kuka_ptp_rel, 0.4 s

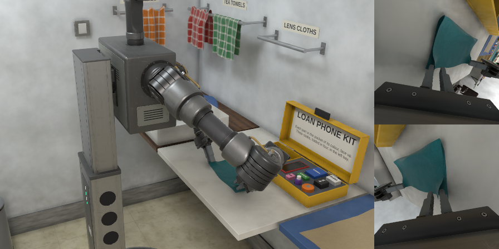R joints 36 61 -67 111 -48 4 -57, 369 -237 807, -1 67 -74, 1 -74 -67, 16. L joints 63 27 -107 112 -26 -21 -27, 368 -15 807, 1 -67 -74, 1 -74 67, 16. Torso joints 769. Base. Camera -403 -1389 1648, 39 83 -39, 90 -43 1

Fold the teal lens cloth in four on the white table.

R: PTP_REL {A1 1.21, A2 4.68, A3 1.32, A4 0.19, A5 -1.64, A6 4.67, A7 -0.88}
L: PTP_REL {A1 1.89, A2 6.88, A3 0.54, A4 5.16, A5 -0.69, A6 2.12, A7 -0.90}
